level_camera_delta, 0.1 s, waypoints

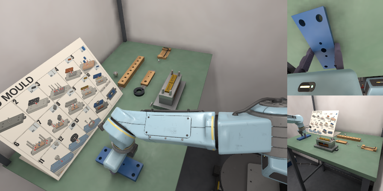R -105 553 265, -16 99 7, 45 1 89, 56. Camera 570, -5 71 70, 100 6 0

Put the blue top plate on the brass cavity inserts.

R500500500500500500490
